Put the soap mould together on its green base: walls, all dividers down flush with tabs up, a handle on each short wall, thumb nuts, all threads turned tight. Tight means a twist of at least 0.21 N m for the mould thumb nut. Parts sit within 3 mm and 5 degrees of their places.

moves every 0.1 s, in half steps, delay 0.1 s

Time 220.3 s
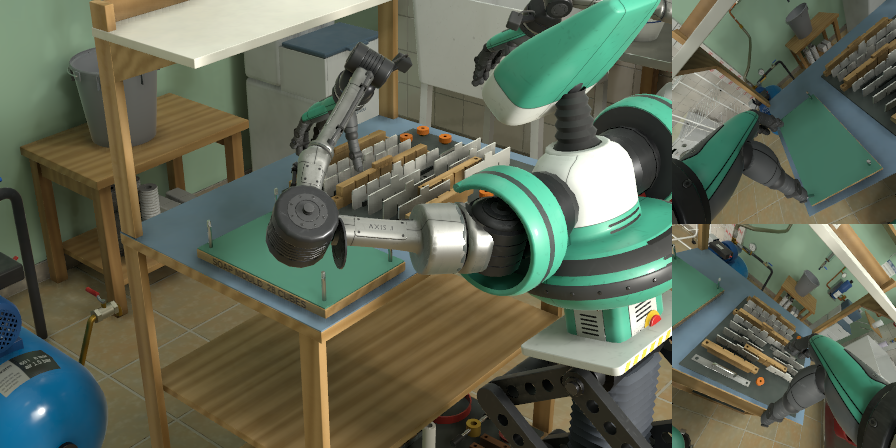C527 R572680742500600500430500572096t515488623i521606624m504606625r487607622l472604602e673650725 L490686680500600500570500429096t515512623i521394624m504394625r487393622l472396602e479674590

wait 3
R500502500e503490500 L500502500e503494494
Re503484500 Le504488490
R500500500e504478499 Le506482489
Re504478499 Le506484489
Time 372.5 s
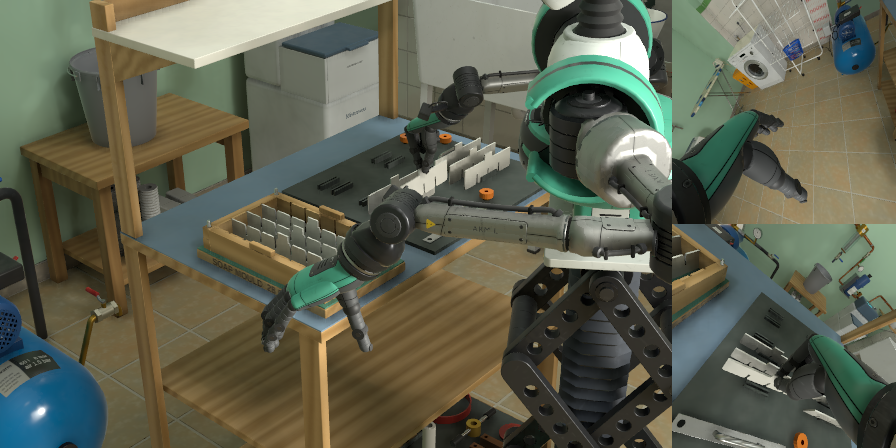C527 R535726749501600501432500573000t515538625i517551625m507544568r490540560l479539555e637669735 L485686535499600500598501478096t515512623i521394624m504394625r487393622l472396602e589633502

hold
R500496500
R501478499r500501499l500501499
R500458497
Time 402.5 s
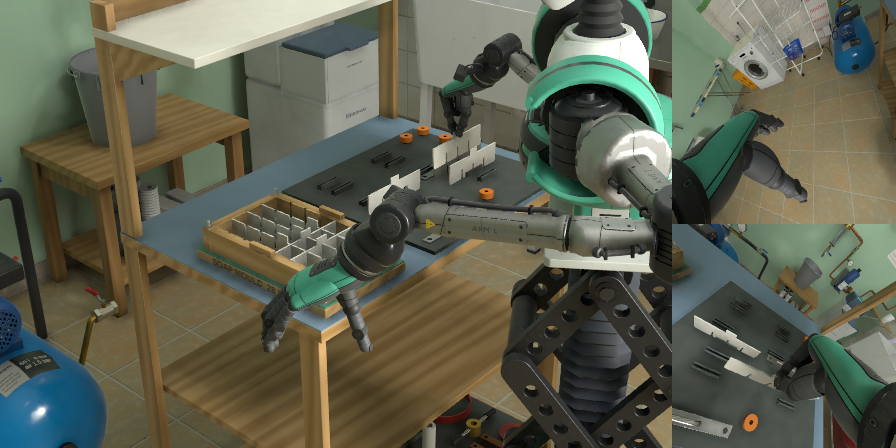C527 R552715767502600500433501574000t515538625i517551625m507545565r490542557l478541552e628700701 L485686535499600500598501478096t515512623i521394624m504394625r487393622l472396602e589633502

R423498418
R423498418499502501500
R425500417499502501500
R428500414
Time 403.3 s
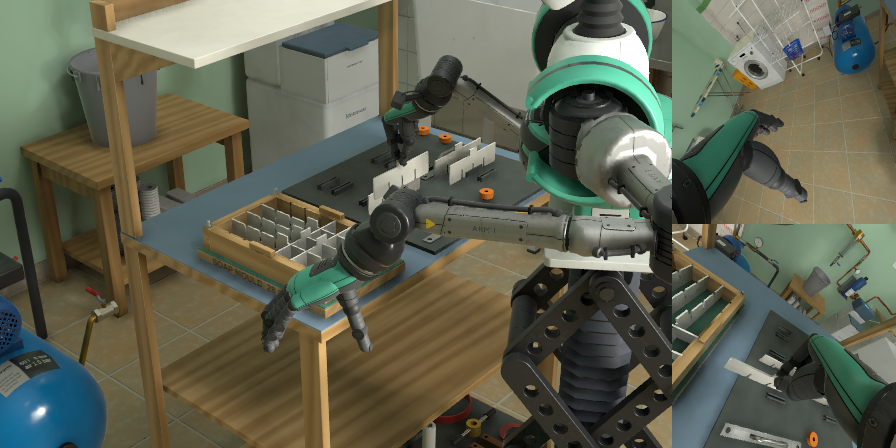C527 R521714732501600500435500576000t515538624i517551625m507545565r490542557l478541552e609706698 L485686535499600499598501478096t515512623i521394624m504394625r487393622l472396602e589633502

R438500407499502499500e441502503
R438498407e436498499
R439500405e434496499
R442500405500502500500e431494499
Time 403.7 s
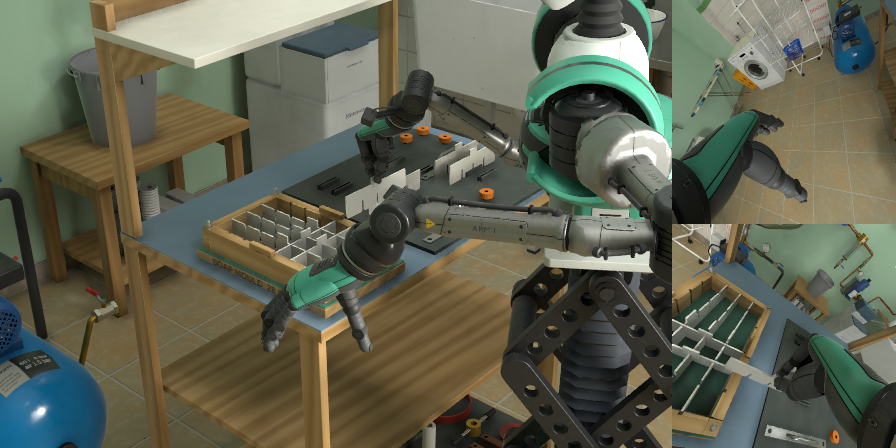C527 R507714712501600500436500577000t515538624i517551625m507545565r490542557l478541552e597707698 L485686535499600499598501478096t515512623i521394624m504394625r487393622l472396602e589633502

R443500407e426492495
R443498410499502501500e429490478
R452502424
R462508439
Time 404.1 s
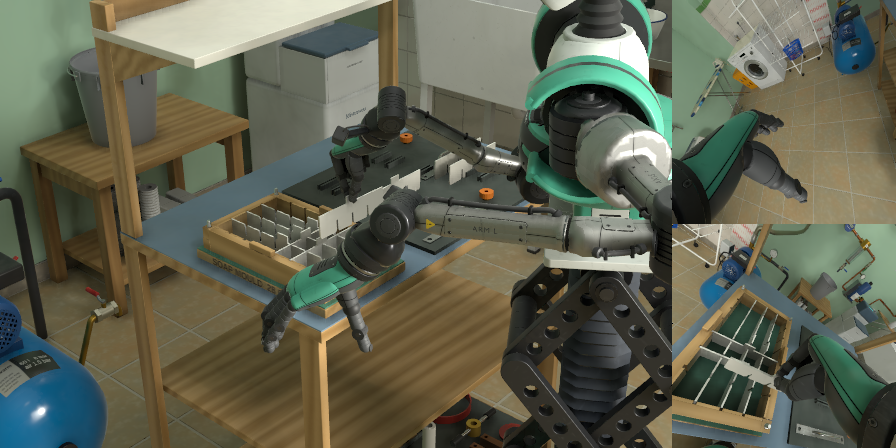C527 R495714693501600501437500578000t515538624i517551626m507545565r490542557l478541552e583705696 L485686535499600499598501478096t515512623i521394624m504394625r487393622l472396602e589633502

R476520462
R487530479
R494524492
hold
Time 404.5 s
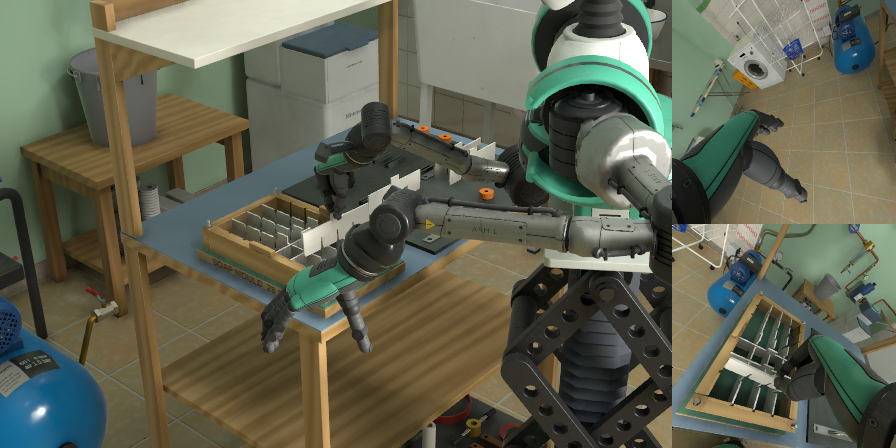C527 R489718684501600501437500578000t515538624i517551626m507545565r490542557l478541552e578705691 L485687535499600500598501478096t515512623i521394624m504394625r487393622l472396602e589633502

R500500500500502500500
hold
hold
hold
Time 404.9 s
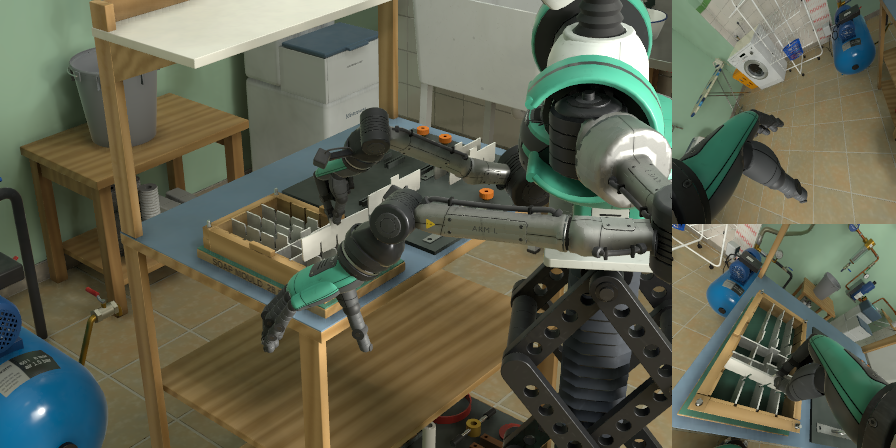C527 R489719683501600501438500578000t515538624i517551626m507545565r490542557l478541552e578705691 L485686535499600500598501478096t515512623i521394624m504394625r487393622l472396602e589633502

hold
R501502499501496501500
R503502497504494501500
R504504499506492503500
R503504500504494504500
